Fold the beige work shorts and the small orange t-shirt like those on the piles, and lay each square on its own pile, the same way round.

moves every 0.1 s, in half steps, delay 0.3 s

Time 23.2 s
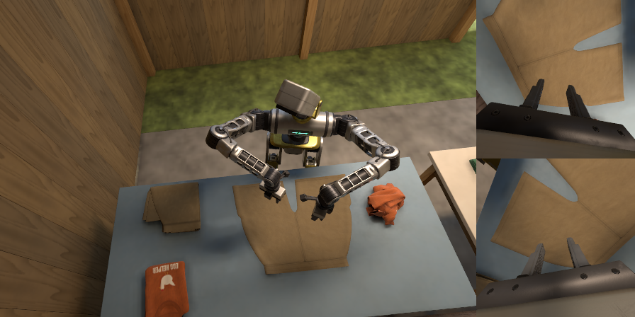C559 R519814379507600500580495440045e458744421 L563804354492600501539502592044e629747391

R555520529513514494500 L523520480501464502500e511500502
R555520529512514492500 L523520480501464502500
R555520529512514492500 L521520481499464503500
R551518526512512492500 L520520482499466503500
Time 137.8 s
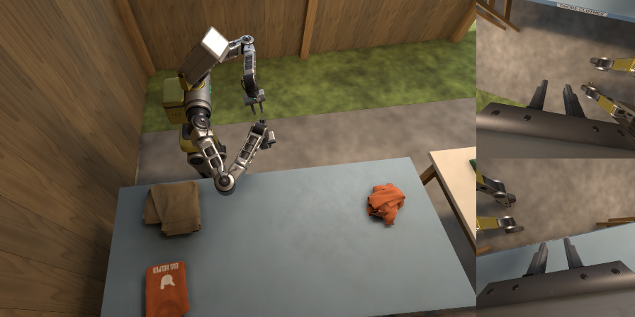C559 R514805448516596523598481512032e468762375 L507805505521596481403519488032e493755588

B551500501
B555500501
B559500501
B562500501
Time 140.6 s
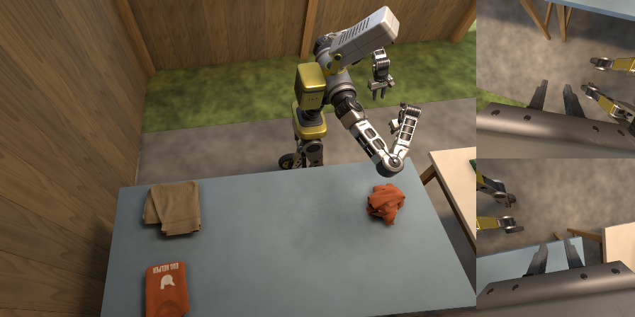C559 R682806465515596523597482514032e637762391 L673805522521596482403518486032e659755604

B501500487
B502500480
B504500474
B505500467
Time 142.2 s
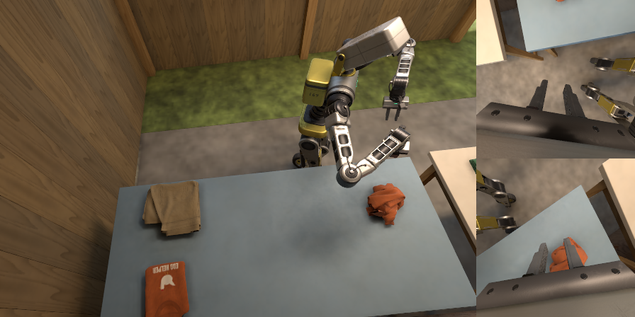C559 R663805426524596514593481470032e590761380 L680805481511596474406518530032e703755562

B511500418
B511499418
B511499417
B511499418
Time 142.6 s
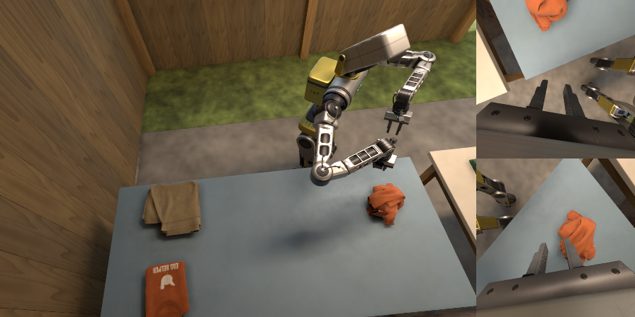C559 R645806411526596508583481447032e562761384 L675805460504596473417518552032e716755532

B511499420
B510499422
B510499424
B510499427
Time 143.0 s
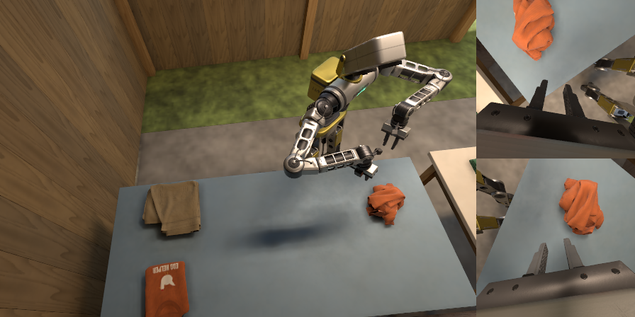C559 R622806400528596501567481428032e535761395 L664805439497596473433518572032e723755499

B510500430
B509500434
B508499439
B507499444
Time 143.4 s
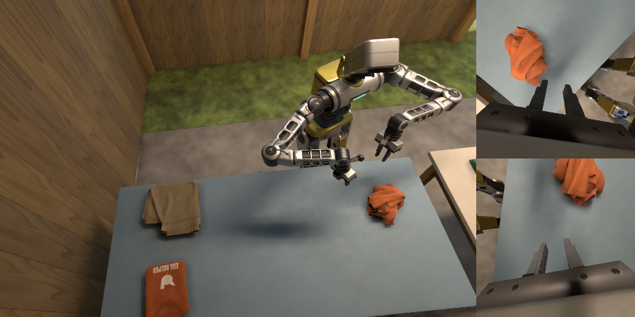C559 R599805395527596494548481414032e514761410 L650805423491596474451518585032e720755468

B507500449
B506500454
L503500501 B505500460
B505500467
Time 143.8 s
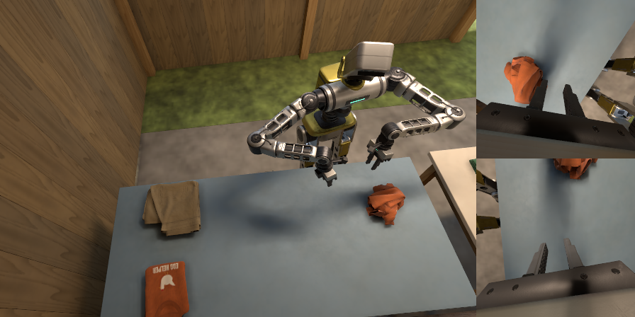C559 R581805395526596489531481407032e500761426 L635805413486596476469518593032e713755443

B504500473
R502500499 B503500479
B502500486
R502500499 L501500502 B501500493
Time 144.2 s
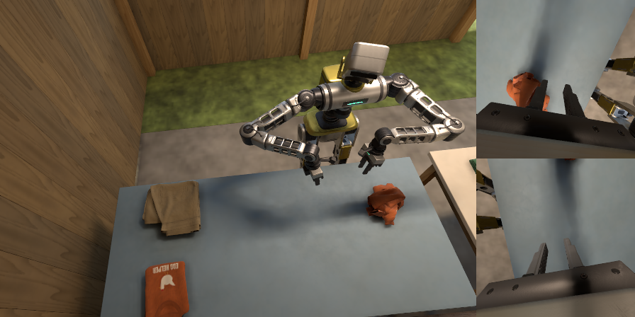C559 R569805397524596486519481404032e492761438 L625805409483596478481519596032e707755428

hold
hold
hold
hold
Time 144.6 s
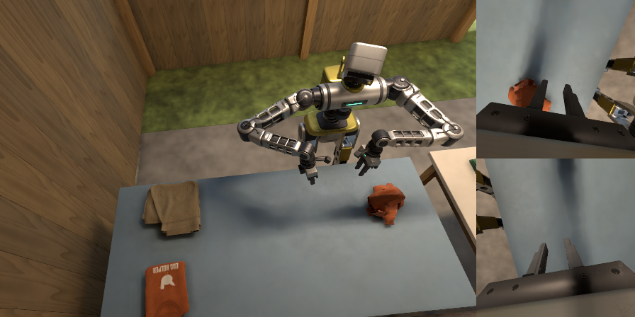C559 R564805398523596485514481403032e490762443 L622805407482596479485518597032e704755423

L520508487504502502540
L541516471505502504540
L557522460507502507540
L564526455510504508523
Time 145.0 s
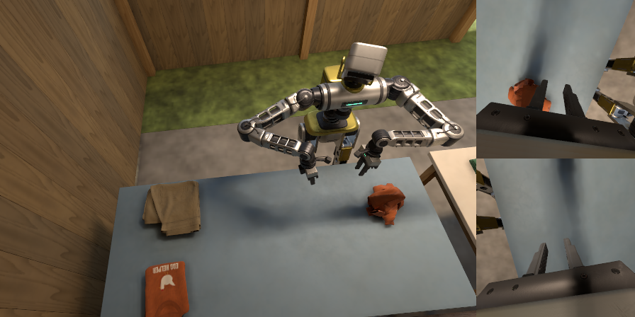C559 R565806398523596485514482403032e490762443 L622805407482596479486518597032e704755423

L571528451512506507500
L574528449510506508500
L572530450510504508500
L567528453509504506500
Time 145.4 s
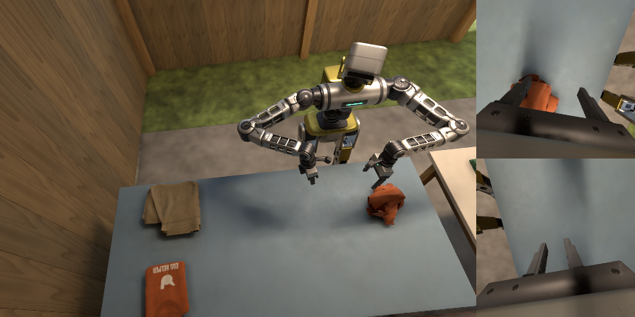C559 R565805398523596485514481403032e490762443 L635811398476596487487511599090e714758430

L559522459508504504500
L546518468505504504500
L527510482504502502500
hold
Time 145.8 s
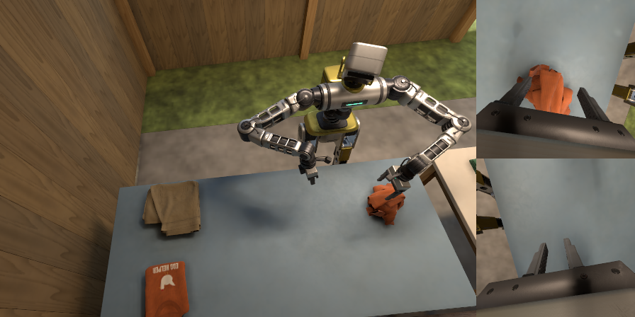C559 R565805398523596485514481403032e490762443 L649816388471596494490503599090e720761437

L500500500
hold
L498502501500500500462
L492508505501500497500
